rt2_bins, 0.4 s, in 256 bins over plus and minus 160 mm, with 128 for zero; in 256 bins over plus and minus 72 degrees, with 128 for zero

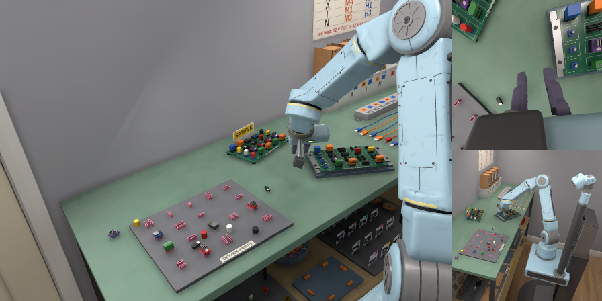R 530 -173 90, 42 -27 -86, -53 -85 1, 23. Base. Camera -110 469 577, 75 -47 -47, -57 -82 -8

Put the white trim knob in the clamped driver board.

0 109 205 129 138 143 129 174 128 128 128
